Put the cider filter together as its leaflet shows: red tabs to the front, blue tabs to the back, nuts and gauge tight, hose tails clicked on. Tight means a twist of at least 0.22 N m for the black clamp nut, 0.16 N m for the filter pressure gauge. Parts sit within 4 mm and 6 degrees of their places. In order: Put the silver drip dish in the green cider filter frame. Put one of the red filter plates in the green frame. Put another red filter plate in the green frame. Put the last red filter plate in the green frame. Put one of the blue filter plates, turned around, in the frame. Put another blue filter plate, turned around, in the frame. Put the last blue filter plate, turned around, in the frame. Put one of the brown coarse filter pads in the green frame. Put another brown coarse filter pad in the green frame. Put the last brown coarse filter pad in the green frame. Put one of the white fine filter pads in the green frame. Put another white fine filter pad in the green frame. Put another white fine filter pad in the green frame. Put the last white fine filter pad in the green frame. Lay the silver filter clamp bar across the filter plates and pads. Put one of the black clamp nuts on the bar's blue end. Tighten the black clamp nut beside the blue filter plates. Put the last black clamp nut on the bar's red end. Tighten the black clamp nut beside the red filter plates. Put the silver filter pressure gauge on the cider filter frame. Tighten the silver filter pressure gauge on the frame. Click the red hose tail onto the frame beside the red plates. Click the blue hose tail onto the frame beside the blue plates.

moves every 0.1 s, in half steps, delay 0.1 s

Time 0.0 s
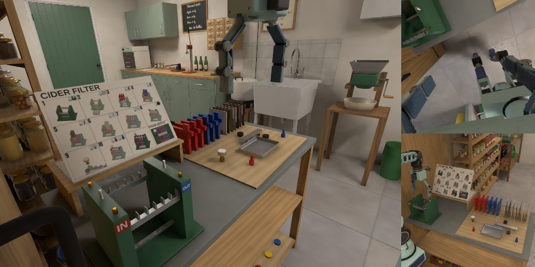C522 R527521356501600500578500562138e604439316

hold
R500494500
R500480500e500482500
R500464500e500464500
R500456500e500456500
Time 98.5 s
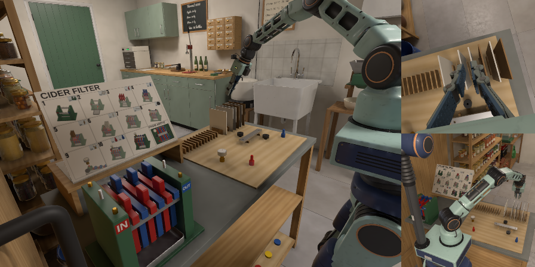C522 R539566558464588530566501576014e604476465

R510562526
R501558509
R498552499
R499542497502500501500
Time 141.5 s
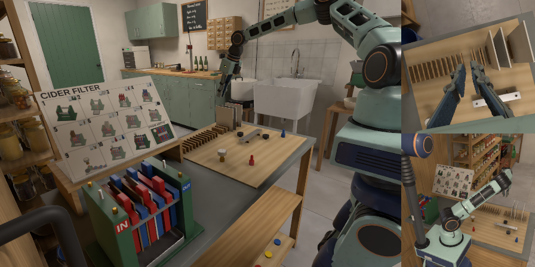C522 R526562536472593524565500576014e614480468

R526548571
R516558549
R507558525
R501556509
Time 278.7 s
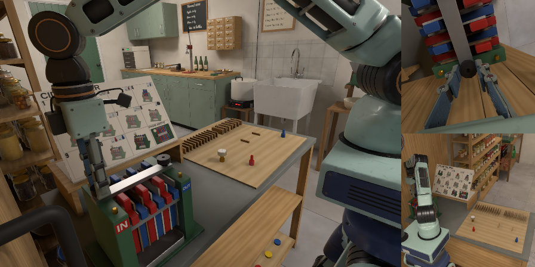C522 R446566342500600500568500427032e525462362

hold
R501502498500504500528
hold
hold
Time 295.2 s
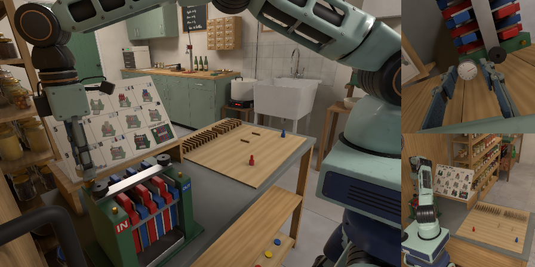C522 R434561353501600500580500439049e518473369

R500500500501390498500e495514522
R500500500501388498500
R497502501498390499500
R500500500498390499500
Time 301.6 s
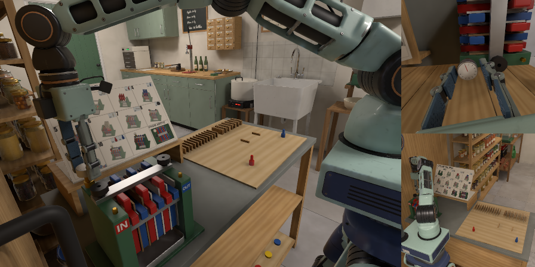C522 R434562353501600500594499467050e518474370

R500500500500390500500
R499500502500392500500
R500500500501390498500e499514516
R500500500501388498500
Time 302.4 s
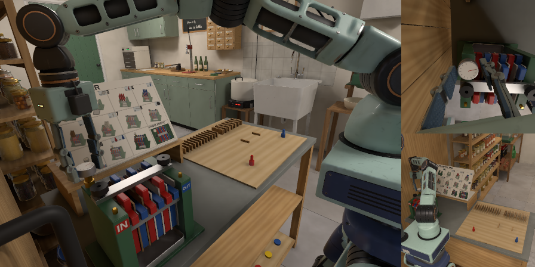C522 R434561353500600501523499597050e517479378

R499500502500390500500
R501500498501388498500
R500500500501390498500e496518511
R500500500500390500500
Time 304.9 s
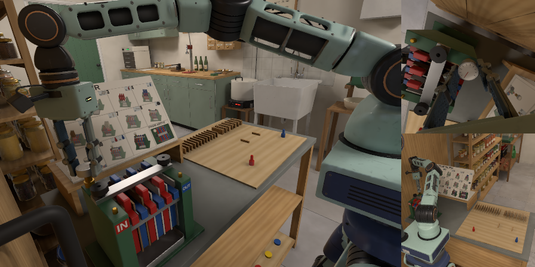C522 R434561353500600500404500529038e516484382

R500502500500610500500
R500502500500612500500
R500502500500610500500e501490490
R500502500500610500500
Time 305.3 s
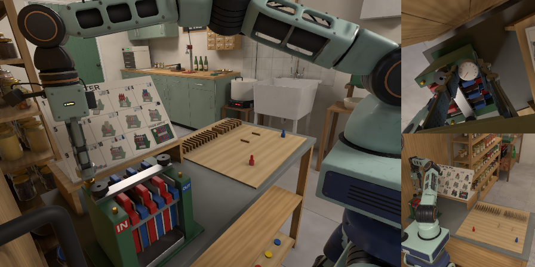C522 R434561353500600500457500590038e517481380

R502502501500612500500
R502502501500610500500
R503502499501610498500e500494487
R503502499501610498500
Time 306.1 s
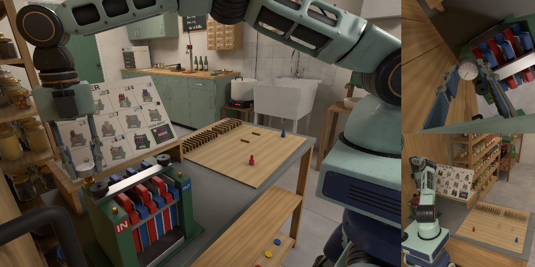C522 R434562353501600500594499533038e518476373

R501502498500610500500
R501502498500608500500
R501502496500610500500
R501502496500610500500
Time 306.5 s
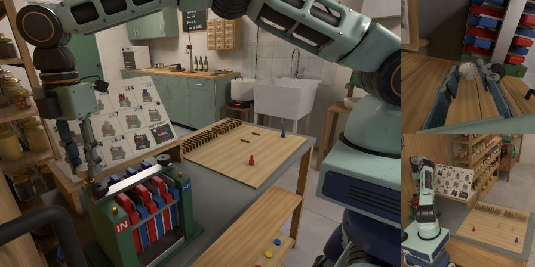C522 R434562353501600500588499452038e518474370

R501502496500602500500e500494485
R501502498500566500500
hold
hold
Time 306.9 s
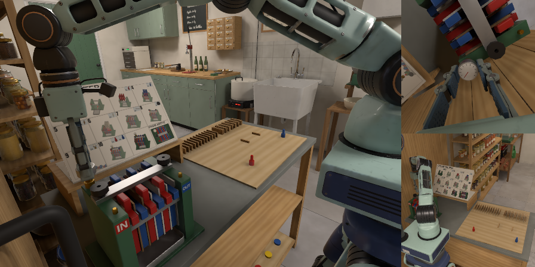C522 R434562353501600500545500411038e518473368

hold
R501502498500500500512
hold
hold
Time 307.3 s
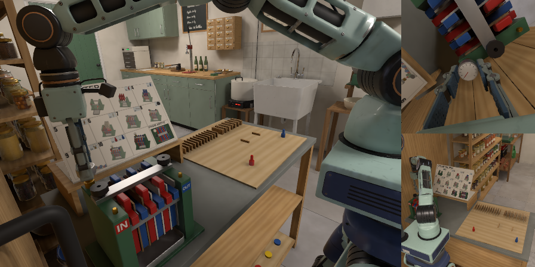C522 R434562353501600500545499411047e518473368

hold
R499498502500474500500
R499500502500430500500
R500502500500400500500
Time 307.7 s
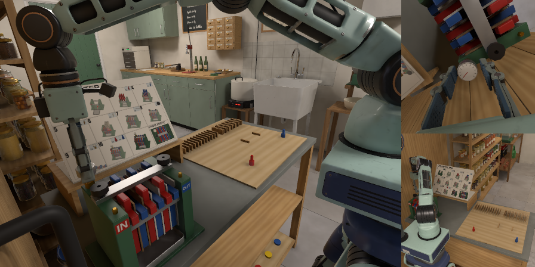C522 R434562353501600500565499424050e518473369

R499500502500390500500
R499500502500390500500e494512519
R500500500500390500500
R500500500500390500500
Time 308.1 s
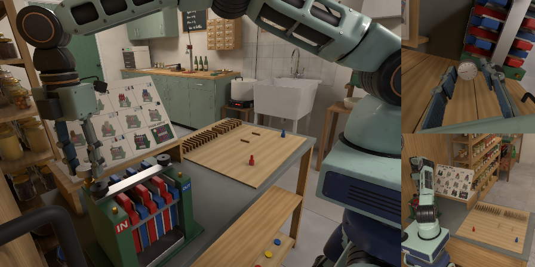C522 R434562353501600500600499497050e518475373

R500500500500390500500e496514518
R499500502500392500500
R499500502500390500500
R498500499500390500500e495514515
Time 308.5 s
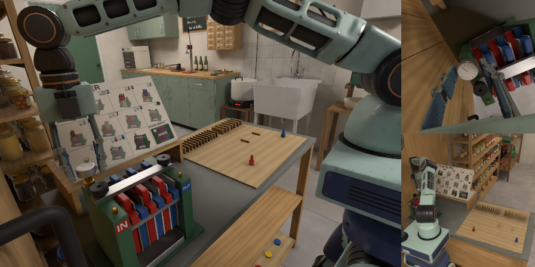C522 R434562353501600500569499572050e517478376

R499500497500388500500
R500502500501390498500
R500500500500392500500e498516514
R500500500500390500500
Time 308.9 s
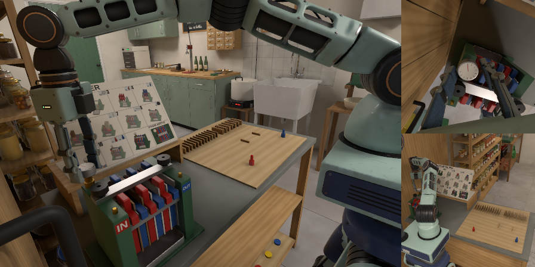C522 R434562353501600500492500600050e517481379

R500500500500390500500
R500500500500388500500
R500500500500390500500e496516513
R500500500500390500500
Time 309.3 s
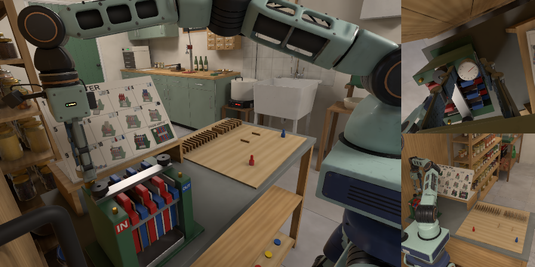C522 R434562353501600500421500561050e516484382

R500500500500390500500
R501502498500390500500
R500500500500390500500e497516510
R499500502500416500500
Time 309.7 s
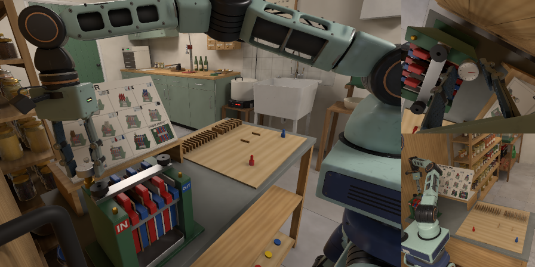C522 R434562353501600500402501482050e516486384

R500500500500460500500
hold
hold
hold
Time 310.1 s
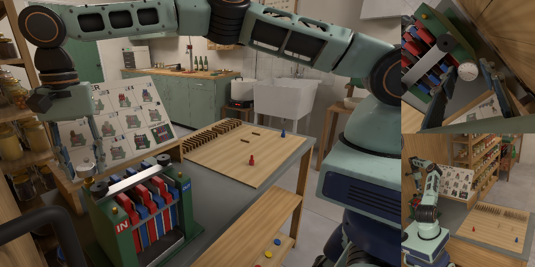C522 R434562353501600500406501465050e516487384

R500500500500500500460
R500500500500500500460
R500500500500500500460
R500500500500500500461
hold
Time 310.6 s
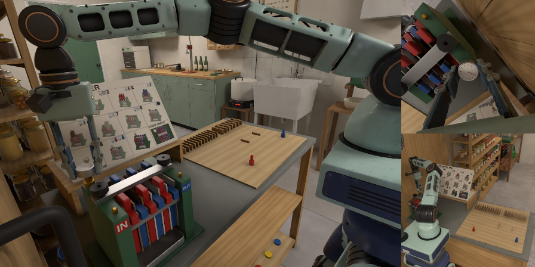C522 R434562353501600500406501465038e516487384

hold
R500500500500524500500
R500500500500570500500
R500502500500600500500e502490494
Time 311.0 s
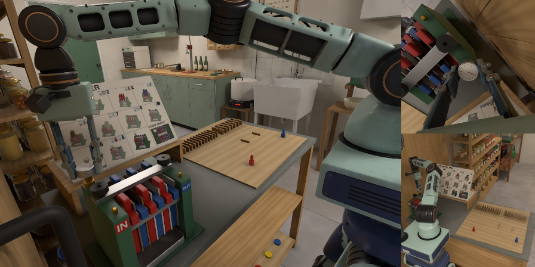C522 R434562353501600500402501479038e516486383

R500502500502608501500
R500502500502610501500
R500502500500612500500e501490492
R500502500500610500500
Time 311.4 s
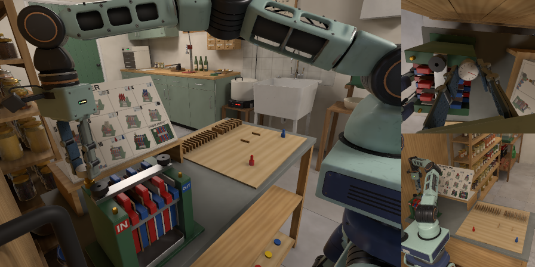C522 R434562353501600500418500557038e516484381

R502502501500610500500
R502502501500612500500
R502502501500610500500e501490490
R502502501500612500500
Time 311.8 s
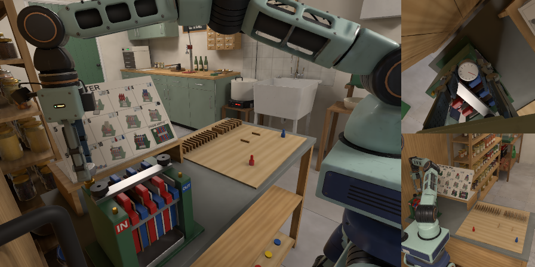C522 R434562353500600500487500599038e517481379

R502502501500610500500
R503502499500608500500
R503502499500612500500e500490487
R503502499501612498500
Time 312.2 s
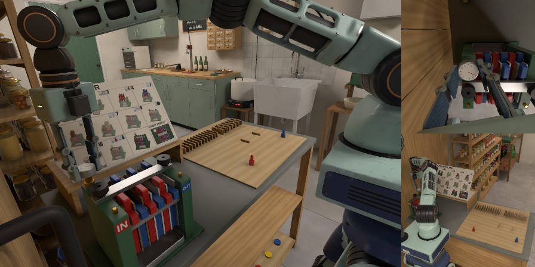C522 R434562353500600500565500576038e517478376

R503502499500612500500
R503502499500608500500
R503502499500610500500e499490485
R503502497500610500500
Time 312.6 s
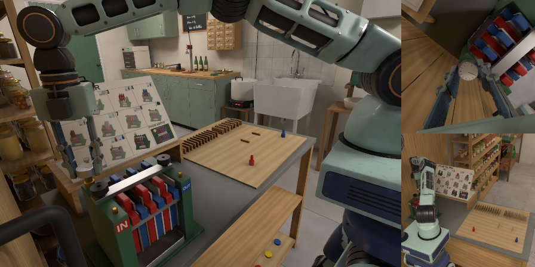C522 R434562353501600500600499503038e518475372

R501502496500612500500
R501502496500612500500e501494484
R501502496500612500500
R501502498500586500500
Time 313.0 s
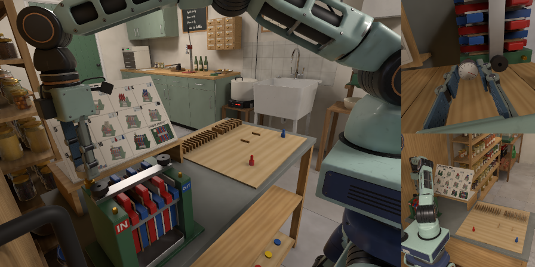C522 R434562353501600500569500428039e518474369

R501502498500546500500
hold
hold
R501502498500504500512
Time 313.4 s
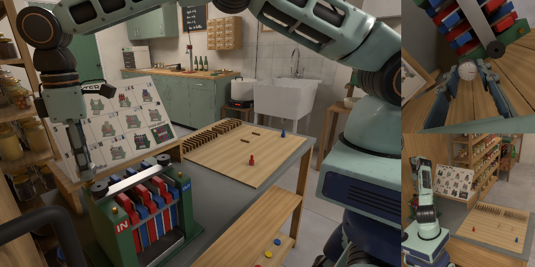C522 R434562353501600500547500412038e518473368

hold
hold
hold
hold
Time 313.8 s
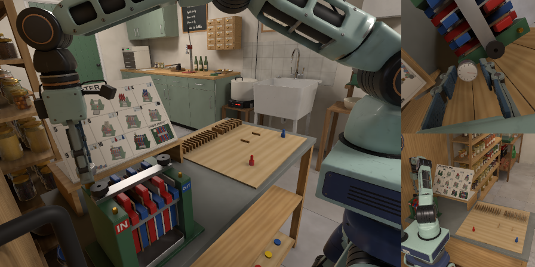C522 R434562353501600500546500411050e518473368

hold
R500478500
R505456504500498500500
R527448521500490500500
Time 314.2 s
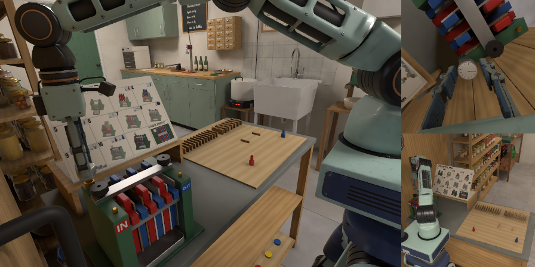C522 R434558353500600500546500411050e519471368

R553460544500480500500
R577476567500470500500e566430557
R597494579500464500500e576430564
R603506585499462497500
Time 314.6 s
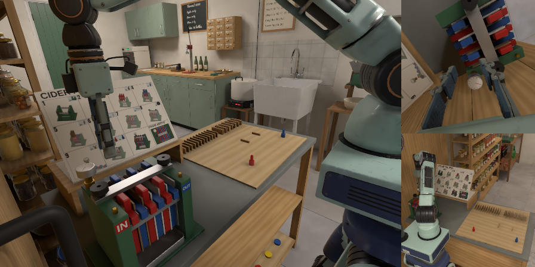C522 R450552366500600501563501423050e534456378

R602510583499462497500
R601514585501460498500
R601514585501462498500e576462539
R603514585499462497500e576468537
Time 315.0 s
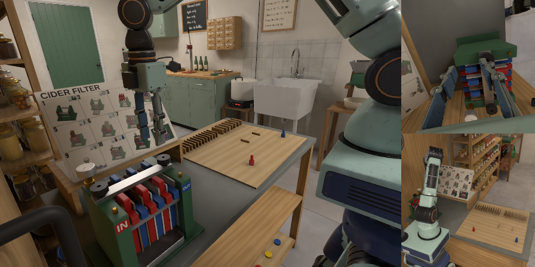C522 R473555384500600500583501444050e551445387

R603516585499462497500e575472528
R602516583501462498500e571478522
R601516585501462498500
R600518582501462498500
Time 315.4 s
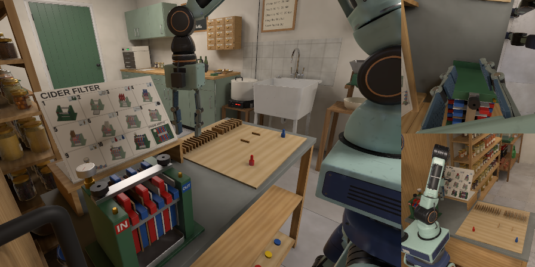C522 R495558402500600500595500470050e568440392

R598522582501462498500
R593526578501464498500
R590530575499464497500e549502530
R588536572501464498500e547508536
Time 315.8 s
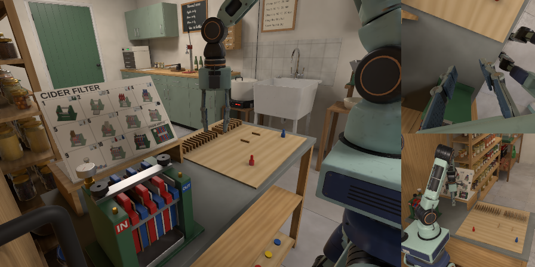C522 R516564419500600499600500498050e579438396

R586540572501466498500
R582540566501468498500
R577542562501468498500
R573546561501468498500
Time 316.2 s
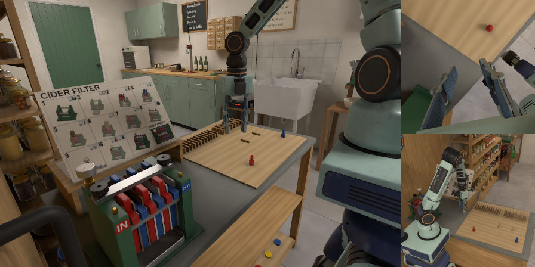C522 R534573434500600499597500523050e588442405

R570550558500470500500
R565552554502474501500e536532545
R555554545503478499500
R535554528503484499500
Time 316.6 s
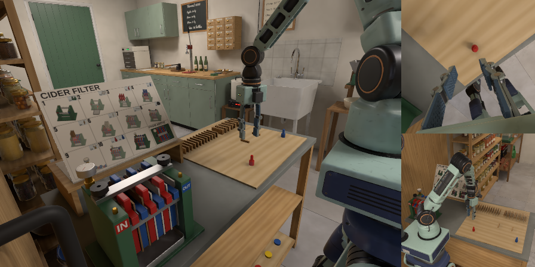C522 R548585446500600499591500542050e596449415

R517548514
R505528504500498500500
hold
hold
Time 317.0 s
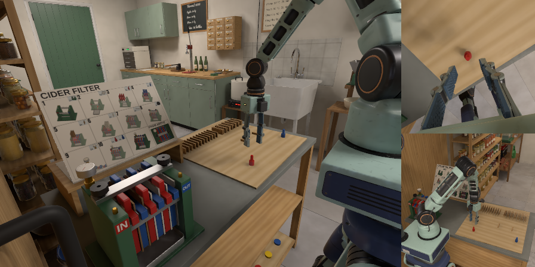C522 R550591447500600498589500546050e596452419

hold
hold
hold
R499516502502500501492
R499532502
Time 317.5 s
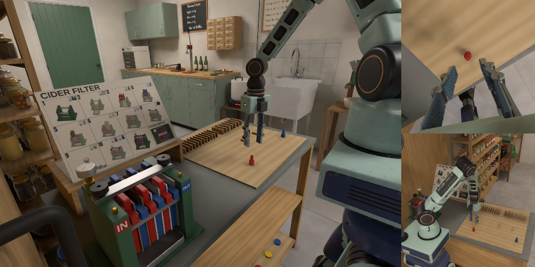C522 R550591447500600499589500545050e595453419

R497544501
R497550501
R500550500
R500544500e483528522
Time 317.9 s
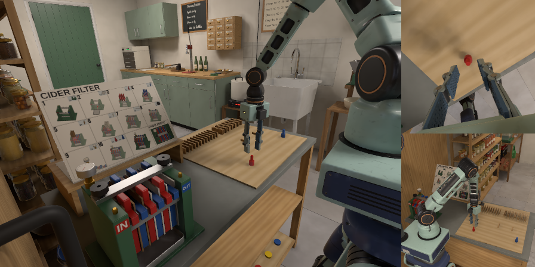C522 R549602448500600499589500546042e590459424

R500540500e483526520
R500532500e483520514
R500516500e490510505
Re496502501
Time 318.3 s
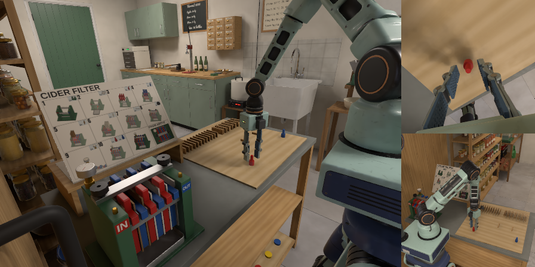C522 R550610448500600499589500545042e588463428

R500500500
hold
R500500500501500498460
R502500501501500498460
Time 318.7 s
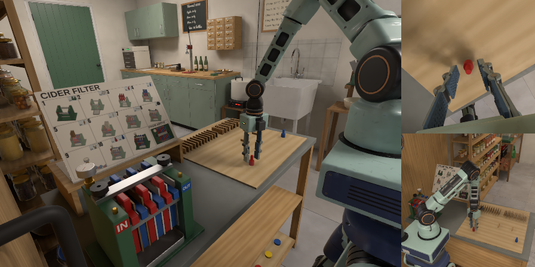C522 R549610448500600500589500545042e587463428

R500500500500500500461
R500500500
hold
hold
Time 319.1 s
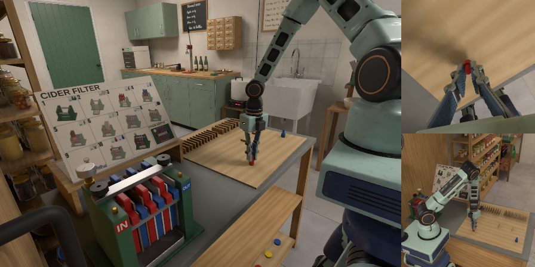C522 R549610448501600500589500546012e587463428

hold
hold
R500476500
R495450494500498500500
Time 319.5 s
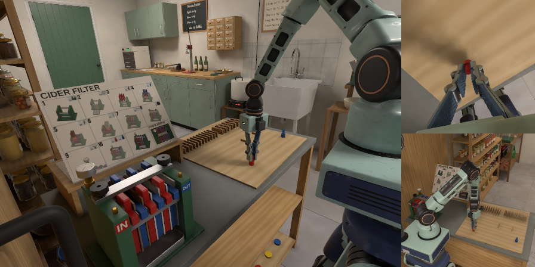C522 R549609448501600500589500546011e588462427

R481428475500490500500e520454462
R463416452500482500500e513446452
R448410433500476500500e502444442
R438414419498472499500e493450441
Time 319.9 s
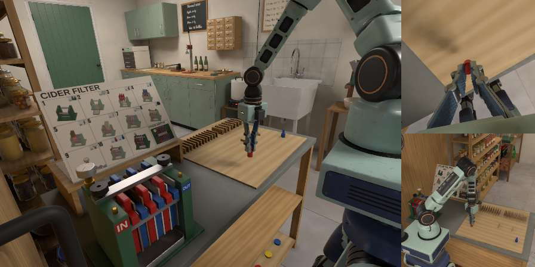C522 R544593441500600501585499553011e590450416

R432420411498468499500e488458444
R429426408498468499500e485464449
R427432405498470499500e481472454
R423438404498470499500e477478461
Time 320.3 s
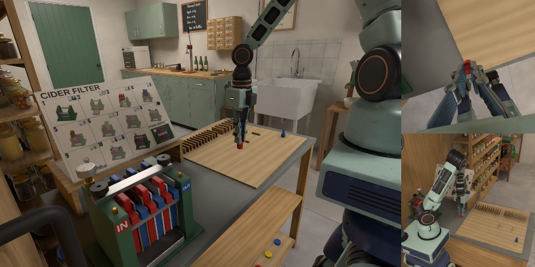C522 R529576422501600501570499571011e587441404

R422444402498470499500e472486468
R421448399498468499500
R420452397497468501500
R419456399497470501500
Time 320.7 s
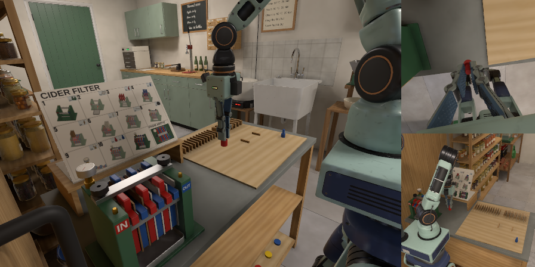C522 R513564401501600501552498585011e579438397

R419458399498472499500e451508495
R421458399498472499500e446514498
R422460402497470501500e441516494
R423464400499470502500e435522492
